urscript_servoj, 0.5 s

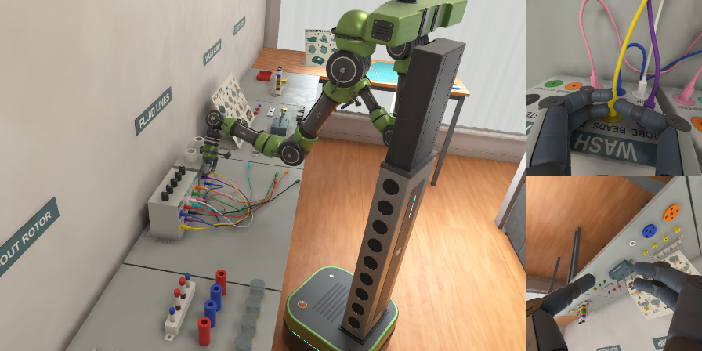R joints 16 -17 142 -30 -97 -95, 399 -338 1087, 47 6 -88, 17 97 16, 47, tips 0 -33 130, 12 32 131, -12 31 130. L joints 14 17 84 -33 -103 -80, 554 385 950, 15 -8 -99, -47 87 -14, 2, tips 0 8 126, 12 -10 129, -12 -12 131. Torso joints 758. Base. Camera -547 1418 1895, 52 -67 -53, -76 -65 7
servoj([0.2729, -0.2880, 2.4704, -0.5158, -1.6887, -1.6617]) # right
rq_move(160) # right
set_thumb([0.000, -0.033, 0.130]) # right
set_index([0.012, 0.032, 0.131]) # right
set_middle([-0.012, 0.031, 0.130]) # right
servoj([0.2466, 0.2936, 1.4719, -0.5769, -1.7985, -1.4048]) # left
rq_move(251) # left
set_thumb([0.000, 0.008, 0.126]) # left
set_index([0.012, -0.010, 0.129]) # left
set_middle([-0.012, -0.012, 0.131]) # left
set_torso([0.758])
set_base([0.000, 0.000, 0.0000])

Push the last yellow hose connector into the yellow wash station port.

rq_move(159) # right
set_thumb([0.000, -0.033, 0.129]) # right
set_middle([-0.012, 0.032, 0.130]) # right
servoj([0.2458, 0.2911, 1.4747, -0.5771, -1.7982, -1.4051]) # left
rq_move(215) # left
set_thumb([0.000, 0.020, 0.130]) # left
set_index([0.012, -0.017, 0.131]) # left
set_middle([-0.012, -0.017, 0.131]) # left
